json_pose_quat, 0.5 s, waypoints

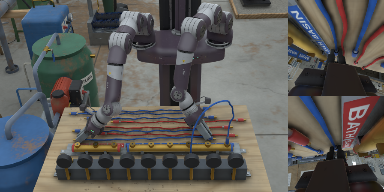R 526 -446 19, 2 -71 -70, 100 2 1, 13. L 505 112 21, 32 55 -77, -93 32 -16, 13. Base. Camera 1736 -16 1084, -82 -9 -57, -7 100 -5
{"right": {"position": [0.526, -0.446, 0.019], "rotation": [0.277, 0.647, 0.658, -0.267], "gripper": 0.013}, "left": {"position": [0.505, 0.112, 0.021], "rotation": [0.314, -0.567, 0.750, 0.132], "gripper": 0.013}, "base": [0.000, 0.000, 0.000]}

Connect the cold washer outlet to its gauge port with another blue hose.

{"right": {"position": [0.526, -0.429, 0.082], "rotation": [0.237, 0.704, 0.639, -0.200], "gripper": 0.000}, "left": {"position": [0.506, 0.110, 0.084], "rotation": [0.294, -0.639, 0.705, 0.090], "gripper": 0.000}}
